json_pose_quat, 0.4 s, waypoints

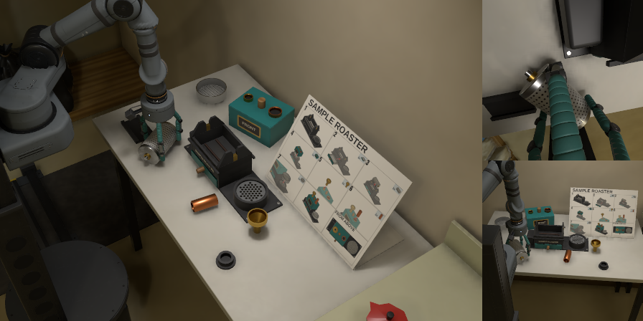R 424 -36 33, 0 0 -100, 53 -85 0, 104. Base. Camera -123 -1347 1368, 38 59 -71, 84 -54 0
{"arm": {"position": [0.424, -0.036, 0.033], "rotation": [0.001, -0.961, -0.275, 0.001], "gripper": 0.104}, "base": [0.000, 0.000, 0.000]}

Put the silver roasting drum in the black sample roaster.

{"arm": {"position": [0.424, -0.036, 0.036], "gripper": 0.095}}
